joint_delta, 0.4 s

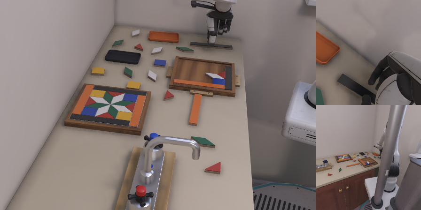R joints 13 14 117 -64 47 84, 567 -224 18, 0 0 -100, 31 -95 0, 15, tips 24 41 155, 24 92 156, 9 62 106, -14 57 94, -30 56 85. Torso joints 495. Base. Camera 167 1438 768, 29 -79 -54, -92 -39 7

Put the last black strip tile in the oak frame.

R501507505492488514501t500500500i500500500m500500500r500501500l500500500 B500500500
